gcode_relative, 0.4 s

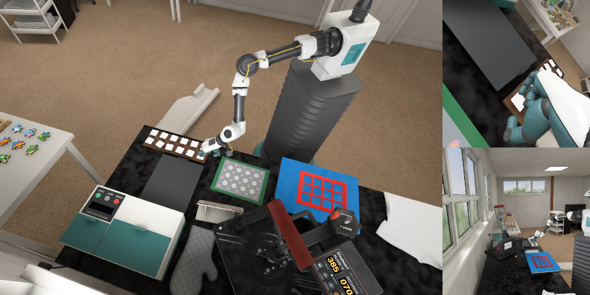R 149 -747 70, -3 -1 -100, -26 -97 2, 27, tips 16 18 106, 16 76 107, 6 43 74, -10 40 66, -22 39 60. Base. Camera 775 -948 1124, -52 22 -83, 33 94 4

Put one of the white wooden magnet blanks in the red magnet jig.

G91 G1 X-78.3 Y-1.2 Z-29.2 A0.1 B-1.7 C-12.7 S26.8
